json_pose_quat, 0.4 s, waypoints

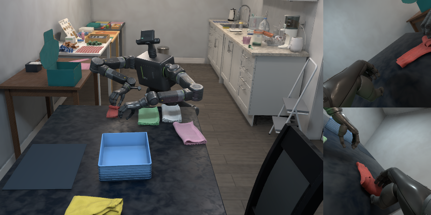R 479 13 789, 52 7 -85, 84 13 52, 32, tips 15 23 124, 21 71 125, 4 71 125, -12 71 122, -28 73 109. L 613 238 807, 34 -30 -89, -66 60 -45, 30, tips 15 -24 124, 21 -69 125, 4 -69 125, -12 -69 122, -28 -71 109. Base. Camera 1905 1647 1632, -71 -60 -37, -65 76 2
{"right": {"position": [0.479, 0.013, 0.789], "rotation": [0.178, 0.627, 0.730, 0.204], "gripper": 0.032, "thumb": [0.015, 0.023, 0.124], "index": [0.021, 0.071, 0.125], "middle": [0.004, 0.071, 0.125], "ring": [-0.012, 0.071, 0.122], "little": [-0.028, 0.073, 0.109]}, "left": {"position": [0.613, 0.238, 0.807], "rotation": [0.095, -0.395, 0.889, -0.213], "gripper": 0.030, "thumb": [0.015, -0.024, 0.124], "index": [0.021, -0.069, 0.125], "middle": [0.004, -0.069, 0.125], "ring": [-0.012, -0.069, 0.122], "little": [-0.028, -0.071, 0.109]}, "base": [0.000, 0.000, 0.000]}

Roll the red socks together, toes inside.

{"right": {"position": [0.484, 0.014, 0.784], "rotation": [0.146, 0.639, 0.736, 0.171], "gripper": 0.022, "thumb": [0.015, 0.029, 0.124], "index": [0.021, 0.066, 0.125], "middle": [0.004, 0.065, 0.125], "ring": [-0.012, 0.065, 0.122], "little": [-0.027, 0.067, 0.109]}, "left": {"thumb": [0.015, -0.023, 0.124]}}
